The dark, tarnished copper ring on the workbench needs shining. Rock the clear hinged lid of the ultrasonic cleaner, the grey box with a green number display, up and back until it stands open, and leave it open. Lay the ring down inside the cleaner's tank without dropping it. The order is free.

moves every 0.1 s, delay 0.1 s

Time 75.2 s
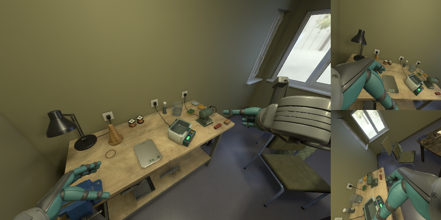C534 R568564336460550577590537522096t515488623i521606624m504606625r487607622e641545251 L448595293564559548562497422096t515512623i521394624m504394625r487393622e418640199 E469534

hold
B500500498
B501500492
B503500484
B505500475
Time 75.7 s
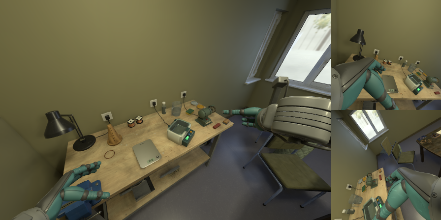C534 R570564336461550577590537521096t515488623i521606624m504606625r487607622e642545250 L449595294565559548561497421096t515512623i521394624m504394625r487393622e418640201 E469534

B506500467
B507500460
B508501453
B510501446
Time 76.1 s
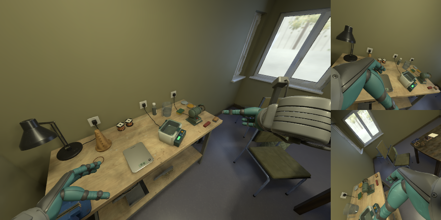C534 R573566334462550578591537520096t515488623i521606624m504606625r487607622e643547247 L451597295566559547560497420096t515512623i521394624m504394625r487393622e418642202 E469534

B512501439
B513502433
B514504428
B515505424
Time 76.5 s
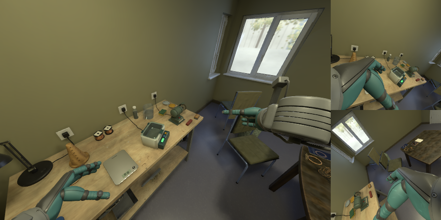C534 R574564336464550579591537518096t515488623i521606624m504606625r487607622e642546247 L452595299567559545558497419096t515512623i521394624m504394625r487393622e417641206 E469534

B516505420
B516506417
B516508415
B516509414
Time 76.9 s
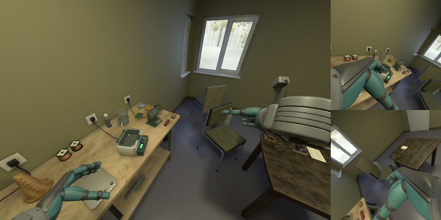C534 R575564332465550580591537516096t515488623i521606624m504606625r487607622e642545242 L452595297568559544556497417096t515512623i521394624m504394625r487393622e416640206 E469534

B516510413
B515511413
B514511414
B513512416
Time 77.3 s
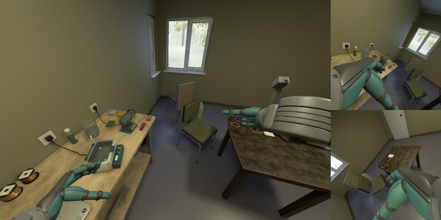C534 R570565333462550578591537520096t515488623i521606624m504606625r487607622e639546249 L448595294566559546559497420096t515512623i521394624m504394625r487393622e416641198 E469534

B512513419
B511513422
B509512426
B507511431
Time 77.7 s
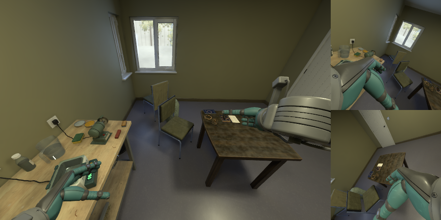C534 R570563333462550578590538521096t515488623i521606624m504606625r487607622e641545249 L449594293565559547560497420096t515512623i521394624m504394625r487393622e417639196 E469534

B506510436
B505510442
B504509449
B503507456
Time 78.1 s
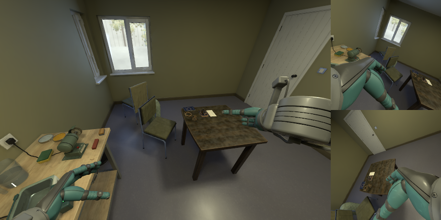C534 R572565333463550578591537520096t515488623i521606624m504606625r487607622e642547245 L451596294566559546559497420096t515512623i521394624m504394625r487393622e417642201 E469534

B502506464
B502505472
B501504480
B500502487
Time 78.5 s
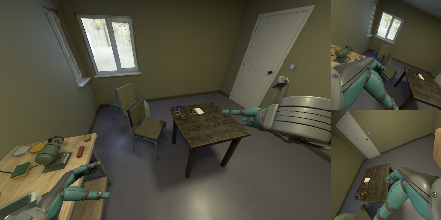C534 R568564336461550577590537522096t515488623i521606624m504606625r487607622e640546250 L447595294565559548561497421096t515512623i521394624m504394625r487393622e416641200 E469534

hold
hold
hold
hold
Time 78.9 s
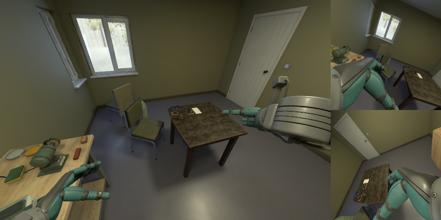C534 R567565337460550577590537523096t515488623i521606624m504606625r487607622e640546252 L447595293564559549562497422096t515512623i521394624m504394625r487393622e417641199 E469534

hold
hold
E509501
E529504
E559509
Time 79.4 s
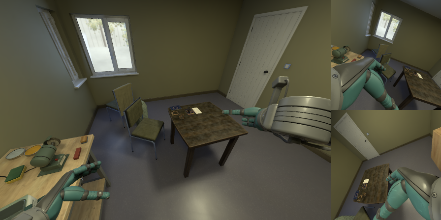C534 R567565337460550577590537523096t515488623i521606624m504606625r487607622e640546252 L447595293564559549562497422096t515512623i521394624m504394625r487393622e417641199 E470534

E591513
E621518
E644521
E659523
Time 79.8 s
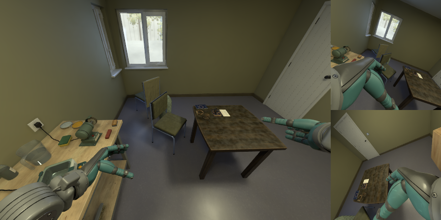C536 R593564315480550584593537500096t515488623i521606624m504606625r487607622e643546214 L466595303574559531541497409096t515512623i521394624m504394625r487393622e413641219 E492537

E666524
E663524
E650522
E630519
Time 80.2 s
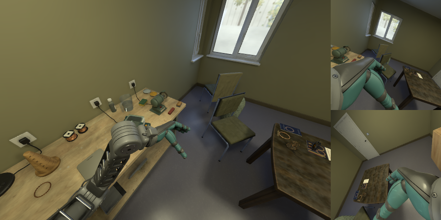C541 R624565243536550579573537443096t515488623i521606624m504606625r487607622e603546133 L516595311578559480477497403096t515512623i521394624m504394625r487393622e423641276 E531543

E602515
E568510
hold
hold
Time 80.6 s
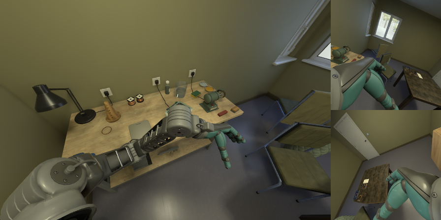C546 R615561173572550549533537413096t515488623i521606624m504606625r487607622e539542090 L558592287556559442430497429096t515512623i521394624m504394625r487393622e461637306 E554546

hold
hold
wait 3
Lm500501500
Li498500500m500515500r500508501
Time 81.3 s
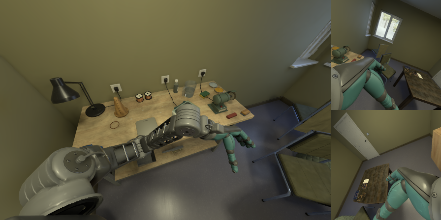C546 R611557166575550543526537411096t515488623i521606624m504606625r487607622e529538090 L563588285551559438424497435096t515512623i521394624m504394625r487393622e468634311 E557547

Li496500500m500547485r500538496
Li495500500m501554465r502562471
Lm502539454r503551451
Li498500500m502516466r503525456
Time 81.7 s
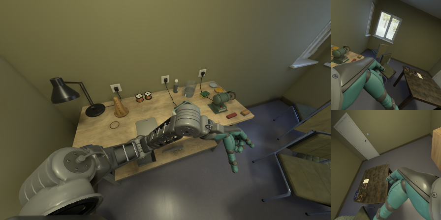C546 R611557166575550543526537411096t515488623i521606624m504606625r487607622e529538090 L563588285551559438424497435073t515512623i516396624m505452591r489456592e468634311 E557547

Lr501504475
hold
Lr500499495
L500500502t500489501i500511501
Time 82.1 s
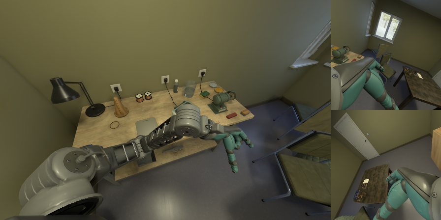C546 R611557166575550543526537411096t515488623i521606624m504606625r487607622e529538090 L563588285551559438424497435072t515512623i515394624m506457575r490460567e468634311 E557547

L500501505501498501500r500500499
L501503511504496502500t500487500i500512499
L502506518506494503500t500490496i500509495
L503508526508492504500i500508493
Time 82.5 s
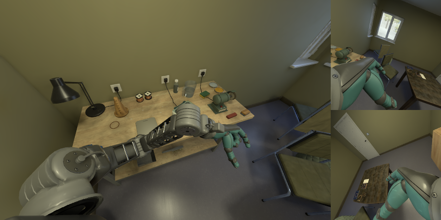C546 R611557166575550543526537411096t515488623i521606624m504606625r487607622e529538090 L563589289552563443428498431047t515496623i515411623m506457575r490460566e467632313 E557547

L503510532510489505500t500495495i500504496
L504511537512487506500t500494501i500506501m500500499r500500499
L504512539512487506500t500500499i500500499r499500500
L504512540512487506500t498501497r500500501
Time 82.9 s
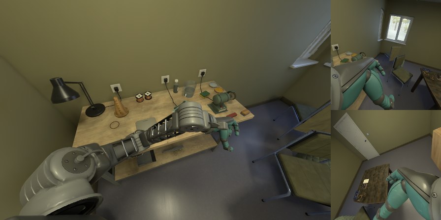C546 R611557166575550543526537411096t515488623i521606624m504606625r487607622e529538090 L565594305555575463440505420038t515490621i515418620m506457574r490460566e465629319 E557547

L504513540513486506500t497501496r500500501
L505514540513486507500t500500497
L505514539513486507500
L505515538513486506500
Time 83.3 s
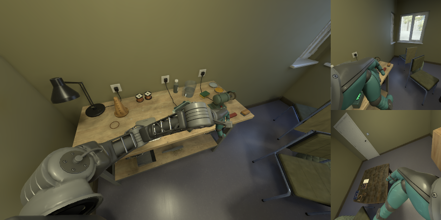C546 R611557167575550543526537411096t515488623i521606624m504606625r487607622e529538090 L567601322552585488456515412040t515491616i516415618m506457574r490460567e464625323 E557547

L504517535513486506500
L504519533513486506500
L505521530512486506500
L505522529512486506500
